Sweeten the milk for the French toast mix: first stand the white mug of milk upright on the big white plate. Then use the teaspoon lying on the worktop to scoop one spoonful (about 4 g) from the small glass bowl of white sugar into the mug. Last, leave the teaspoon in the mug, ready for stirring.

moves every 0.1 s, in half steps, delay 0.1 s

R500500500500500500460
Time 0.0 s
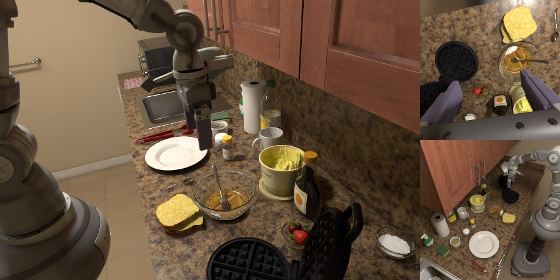C530 R488583397500600500467500594094e413487386

R502508512501498496460
R505520534505496491460
R509536563510490483500
R515552591515486476500
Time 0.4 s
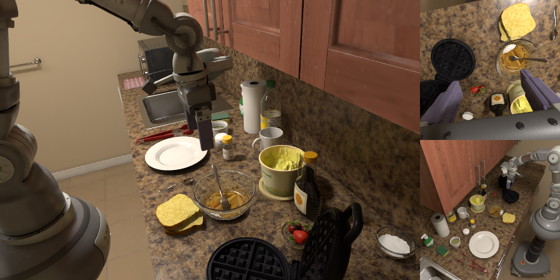C530 R489586400503600502466500594088e413487387

R517562607520484471467
R518566613520484469500
R522564614520484469500
R526558614518484471500
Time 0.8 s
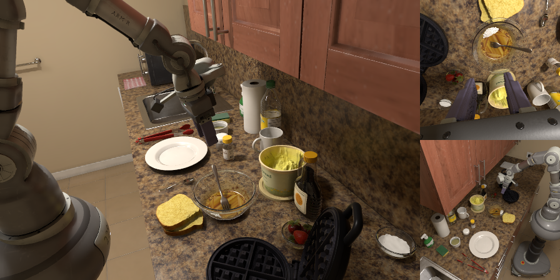C530 R492598420520597514456497590044e417488390

R534554612518486473500
R542550611517488475500
R550548612515490478500
R556544611511490480500
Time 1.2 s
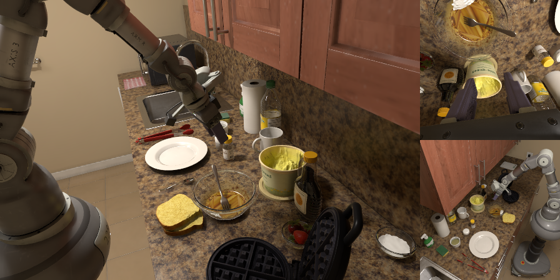C530 R499608441534591525448496585044e426493397

R560542611512490482500
R562540611512492482500
R564540610512492482500
R562538611512492482500
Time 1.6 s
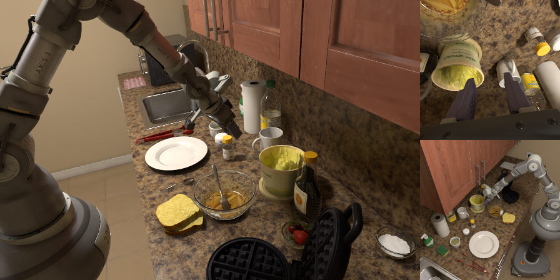C530 R511616461542585533442496582044e438504407

R562538611512492482500
R562538609512492482500
R562540611512490482500
R564540610512490482500
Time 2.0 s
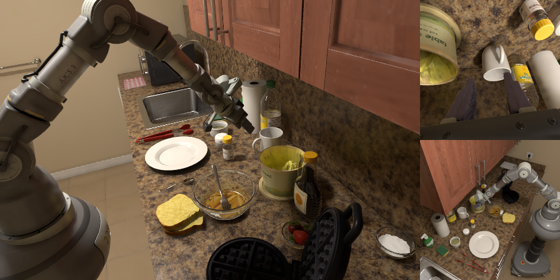C530 R523624482548578541438498578044e447517418

R561538607512492484500
R559536603510492484500
R548528586508494487500
R535520562507494489500
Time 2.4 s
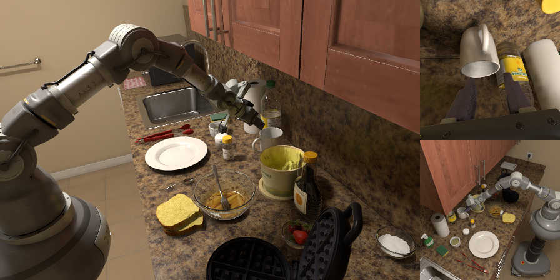C530 R535631502552571548434499575044e453536428

R521510535
R510504513503498495500
hold
hold
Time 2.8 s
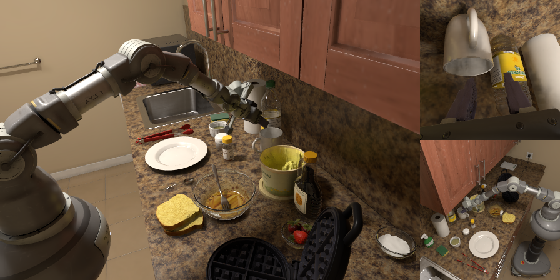C530 R538634508554567550432500573044e455546432

hold
hold
R500500502
R505512507
R510526515
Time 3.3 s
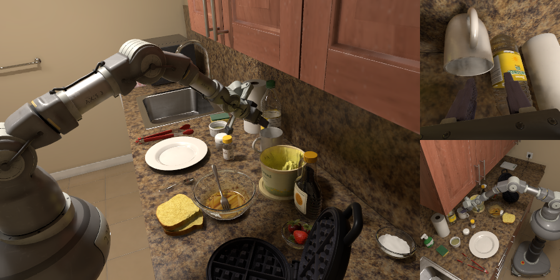C530 R539634508554567550432500573044e455546432

R517542522
R521552523
R521554521
R519548518
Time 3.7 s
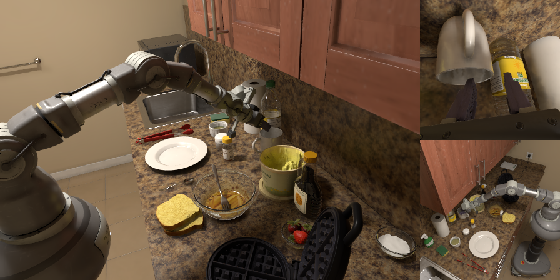C530 R541639511554567550432500573044e456555435

R512534514
R507522507
R505510503
hold
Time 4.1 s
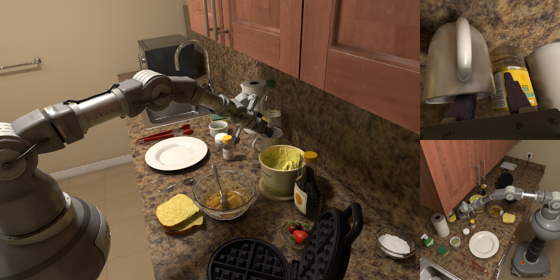C530 R544648514554567550432500573044e456567437

hold
R498500498500500498460
R500500498500500498460
R500500500500500500460
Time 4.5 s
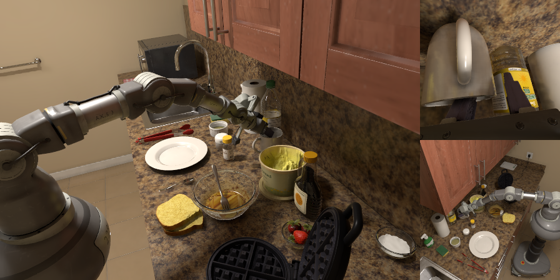C530 R545649514554567550432500573044e456568437

R500498500
hold
R500498500500500500474
R500498500
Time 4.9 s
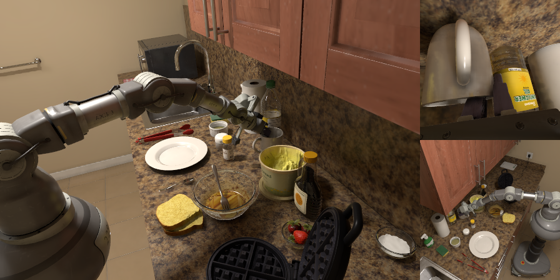C530 R544649514554567550432500573014e456568437

hold
hold
hold
hold
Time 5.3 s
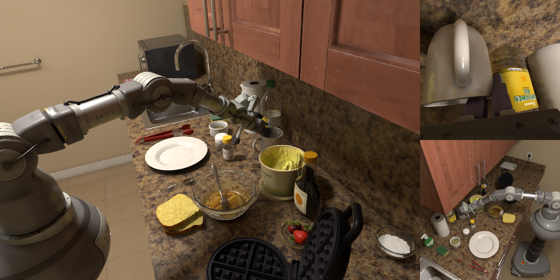C530 R545649514555567550432500573014e456568437

hold
hold
hold
hold
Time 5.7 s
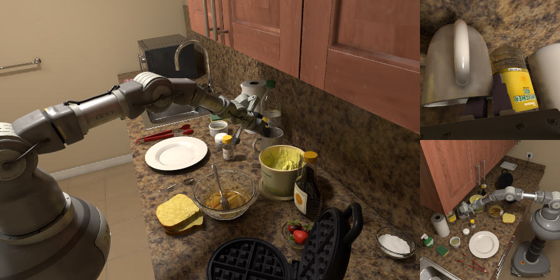C530 R545649514555567550432500573014e456568437

hold
R496478501
R488456502
R473426506
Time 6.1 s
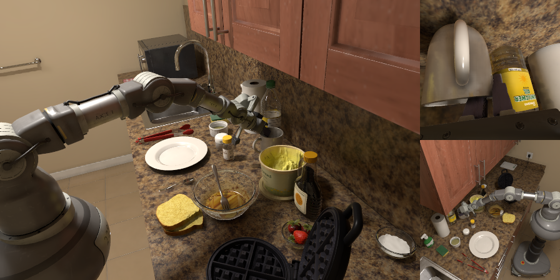C530 R544648514554567550432500573014e456567437

R453412509
R430410518
R413416524
R405420527
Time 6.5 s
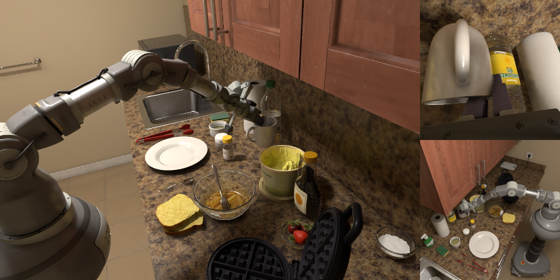C530 R537634516554567551432499573014e451550438

R403420528
R403424528
R401432528
R398452524
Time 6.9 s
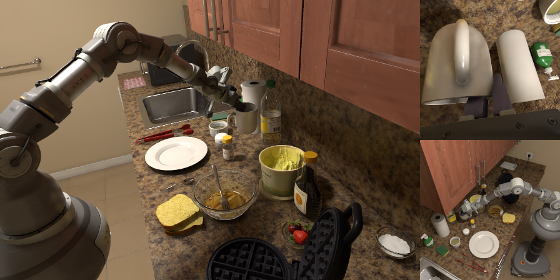C530 R519620522554567551432499573014e437533443

R394474523
R390502519498500498500
R387522516
R384538510498498498500
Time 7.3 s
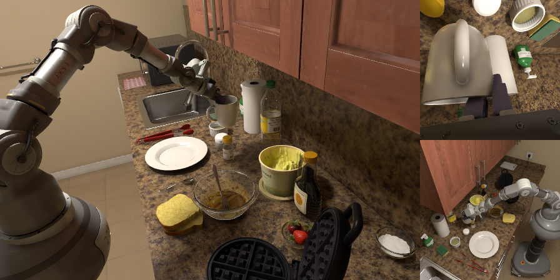C530 R500615526554567551432500573014e420525448

R385544504
R385548498
R386548494498500498500e419510525
R386550492
